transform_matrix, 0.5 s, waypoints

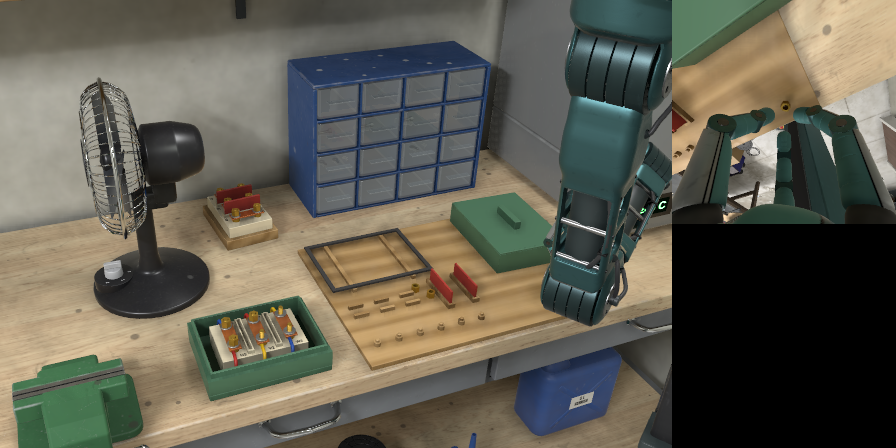R 147 -300 71, 1 0 -100, -100 4 -1, 27, tips 0 -22 152, 19 11 153, -19 11 152. Base. Camera -112 836 833, 48 -70 -53, -82 -57 2
matrix: -0.039 -0.999 0.006 0.147 -0.999 0.040 0.004 -0.300 -0.004 -0.006 -1.000 0.071; gripper: 0.027; thumb: 0.000 -0.022 0.152; index: 0.019 0.011 0.153; middle: -0.019 0.011 0.152
base: 0.000 0.000 0.000

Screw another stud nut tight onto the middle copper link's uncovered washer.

matrix: -0.040 -0.999 0.000 0.146 -0.999 0.040 0.000 -0.300 0.000 0.000 -1.000 0.025; gripper: 0.028; middle: -0.020 0.012 0.152
